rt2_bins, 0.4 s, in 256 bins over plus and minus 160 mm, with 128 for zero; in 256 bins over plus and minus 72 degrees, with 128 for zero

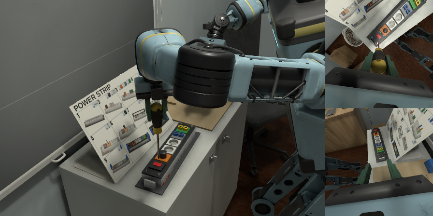R 359 -272 250, 22 76 -62, 96 -27 0, 46. L 459 169 268, -1 -1 -100, -94 -35 1, 33. Base. Camera 270 922 753, 19 -84 -51, -98 -21 -2

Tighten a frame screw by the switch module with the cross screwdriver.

0 128 128 128 128 128 128 149 128 128 128 128 128 203 255 128 128 128
